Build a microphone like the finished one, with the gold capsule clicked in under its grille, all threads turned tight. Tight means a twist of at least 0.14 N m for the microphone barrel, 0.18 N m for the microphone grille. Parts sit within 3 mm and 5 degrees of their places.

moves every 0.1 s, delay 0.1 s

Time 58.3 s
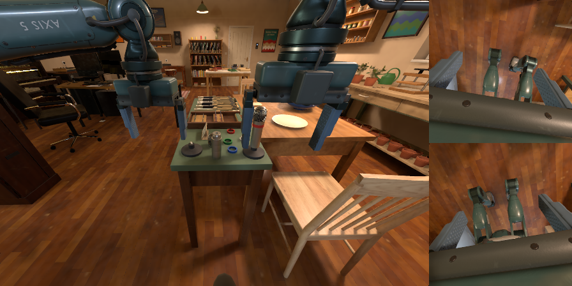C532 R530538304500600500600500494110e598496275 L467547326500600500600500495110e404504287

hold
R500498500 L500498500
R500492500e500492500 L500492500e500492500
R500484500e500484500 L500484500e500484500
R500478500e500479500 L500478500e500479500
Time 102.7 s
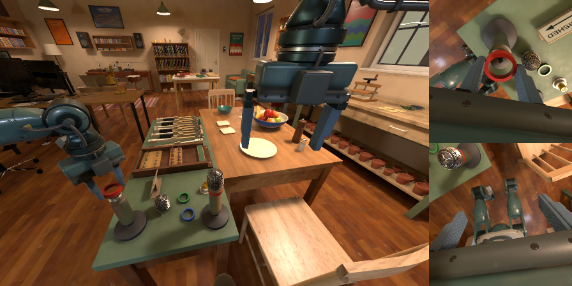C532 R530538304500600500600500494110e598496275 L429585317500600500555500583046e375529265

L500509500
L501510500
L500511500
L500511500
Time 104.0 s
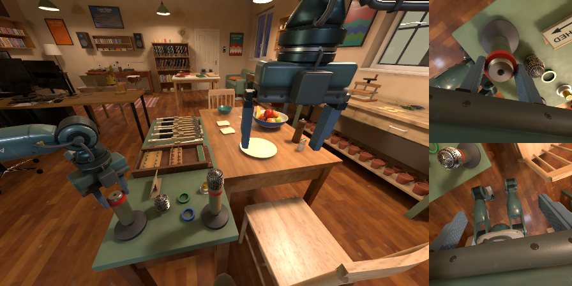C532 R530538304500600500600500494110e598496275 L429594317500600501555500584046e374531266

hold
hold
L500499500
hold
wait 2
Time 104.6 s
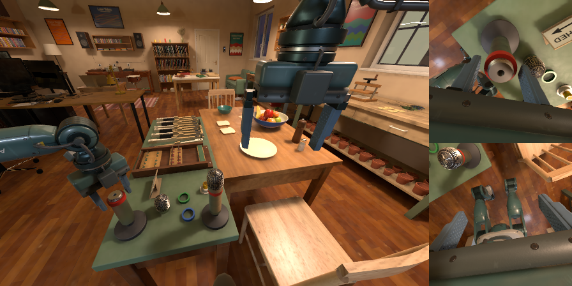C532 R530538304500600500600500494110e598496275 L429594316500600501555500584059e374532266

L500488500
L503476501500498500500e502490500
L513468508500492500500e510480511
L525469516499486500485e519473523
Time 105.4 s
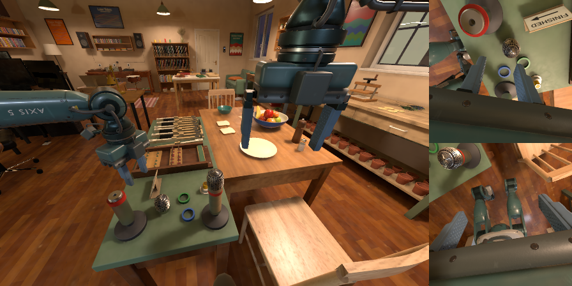C532 R530538304500600500600500494110e598496275 L449582329499600500527500596044e390517283

L547518530500483499500e543496537
L546521529501482500500e545500535
L545525528501482500500e546506533
L544528528501482499500e546509529
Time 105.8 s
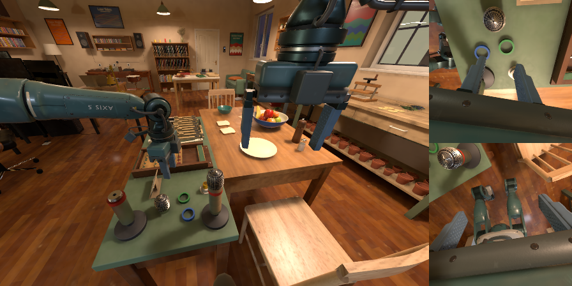C532 R530538304500600500600500494110e598496275 L466589340499600499505501600044e405516295

L541531527501482499500e545515526
L540534526501482500500
L535537524501483500500
L530539520501485500500
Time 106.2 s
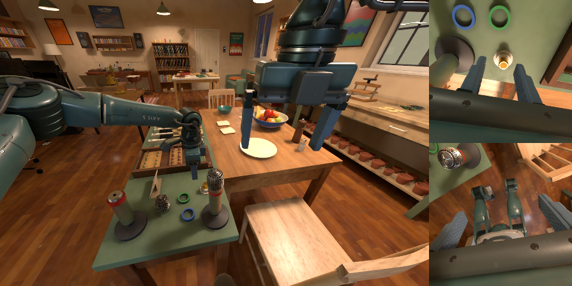C532 R530538304500600500600500494110e598496275 L483602350500600499479500598044e424522307

L519535514501489499500
L510529508501494499500
L502517504
hold
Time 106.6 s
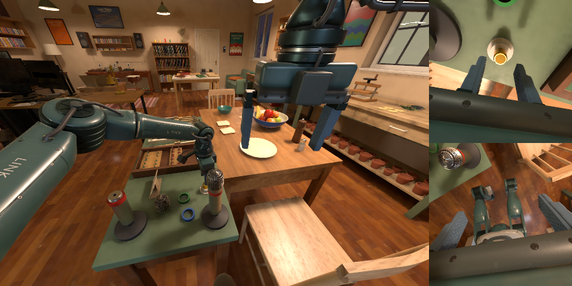C532 R530538304500600500600500494110e598496275 L491616355500600500466500594044e436532312

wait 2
L500500500
hold
L500504500
L500511500
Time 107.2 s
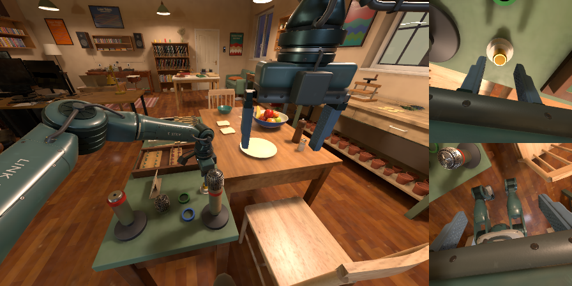C532 R530538304500600500600500494110e598496275 L491616355500600500466500594044e436533312

L500516500
L501517500
L501514500
L500509500
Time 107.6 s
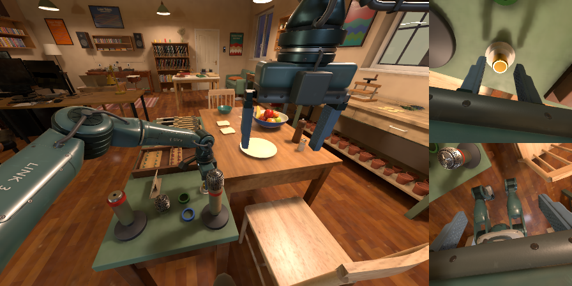C532 R530538304500600500600500494110e598496275 L491622355500600500466500594044e437536312

L499504500500500500460
L500501500500500500460
L500500500500500500460
L500500500500500500466
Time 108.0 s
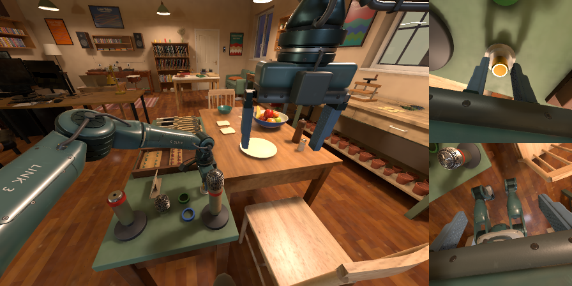C532 R530538304500600500600500494110e598496275 L491624355500600500466500594025e437537313

hold
hold
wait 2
L499487499500498500500
L496473497500494500500
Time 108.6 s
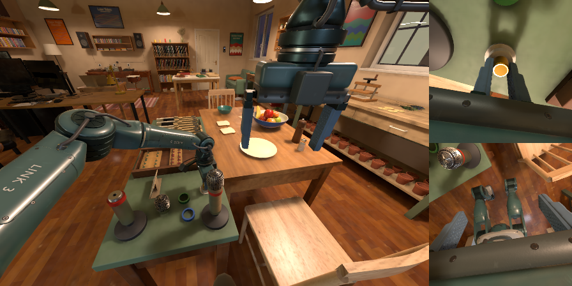C532 R530538304500600500600500494110e598496275 L491624355500600500466500594022e437536312

L484462490500487500500e480470492
L472459482499481500500e468464486
L462460477499477500500
L456463473499475500500
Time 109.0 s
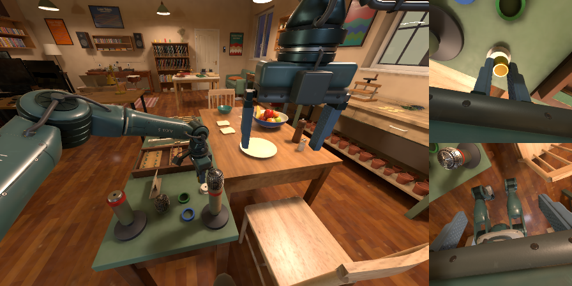C532 R530538304500600500600500494110e598496275 L483608350500600501447500585022e424522307

L454467471499475500500
L453469470499475500500e450482468
L452471469499475500500e448491465
L451473469499475500500e450497462
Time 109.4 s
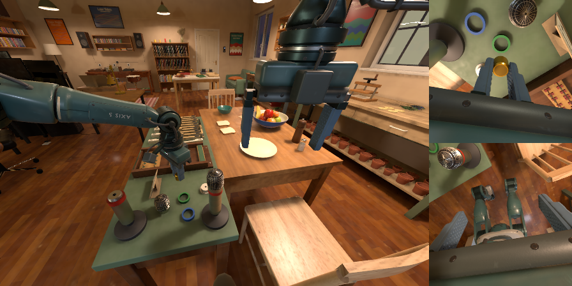C532 R530538304499600500600500494110e598496275 L466595340501600501423500564022e409515297

L450474469499475500500e450506459
L449476469499475501500e453510456
L450481469499476501500e457518456
L453486470499478500500e462525458
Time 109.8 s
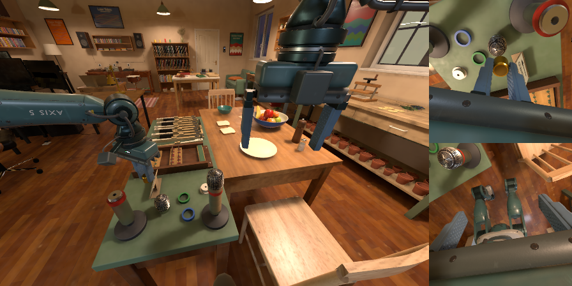C532 R530538304500600500600500494110e598496275 L446584327501600501406500533022e388516280

L462495477499484500500
L474503485499491501500
L487505492499496501500
hold
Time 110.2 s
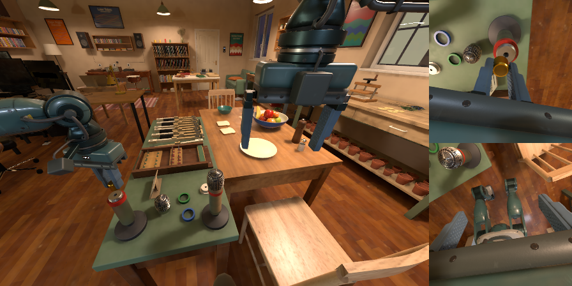C532 R530538304500600500600500494110e598496275 L430582317500600500400500509022e375527265

L499500500
hold
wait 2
L500504501
L499507501
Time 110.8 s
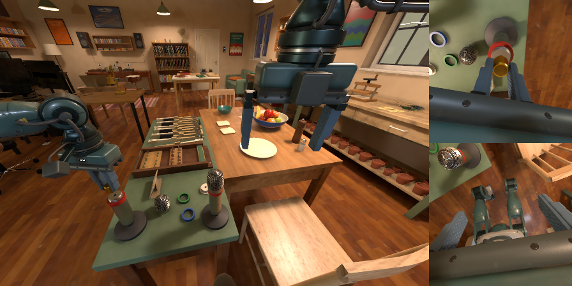C532 R530538304500600500600500494110e598496275 L429583317500600500400500509022e375527265

L499509501
L499508501
L500509500
L500510500
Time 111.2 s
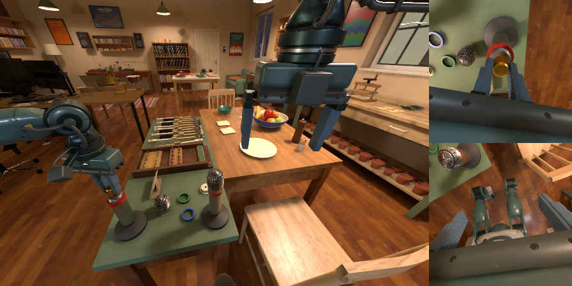C532 R530538304500600500600500494110e598496275 L429586317500600500400500509022e375528265

L500511500e499509502
L500511500
L500514500
L500517500
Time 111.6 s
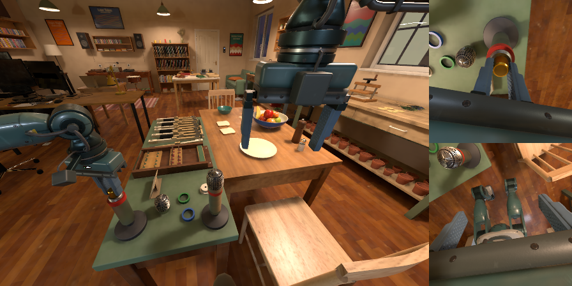C532 R530538304499600500600501494110e598496275 L429588317500600501400500509023e374530266

L500519500
L499519500
L499517499
hold
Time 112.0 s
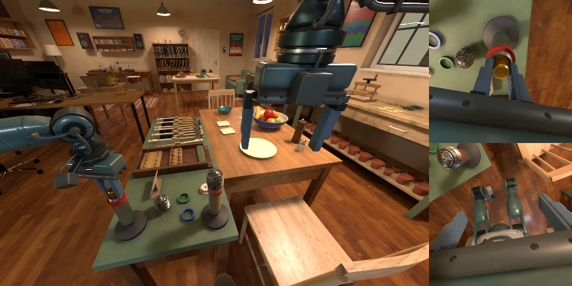C532 R530538304499600500600501494110e598496276 L429589318500600501400500509023e374530266

hold
L500509499
L500503499
L500500499
L500498499
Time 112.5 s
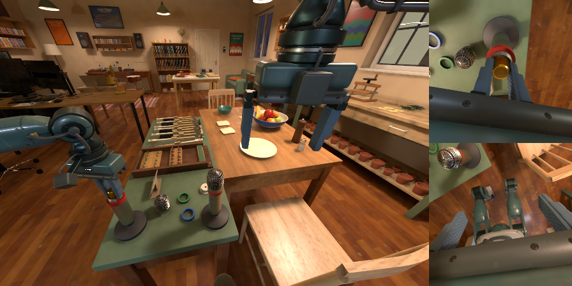C532 R530538304500600500600500494110e598496275 L429589317500600501400500509022e375530265

hold
hold
L500500499
L500501499
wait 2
L500501499499500500513
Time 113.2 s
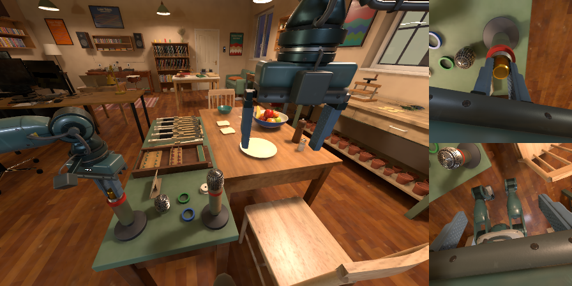C532 R530538304500600500600500494110e598496275 L429589317500600501400500509022e375531265

hold
hold
hold
hold
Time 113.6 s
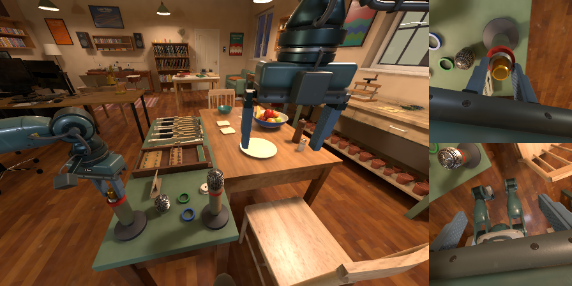C532 R530538304500600500600500494110e598496275 L429589317500600500400500509035e375530265

hold
L500487500500499500533
L502472502500496500500
L512461508500484500500
L523461516500471500500e519471520
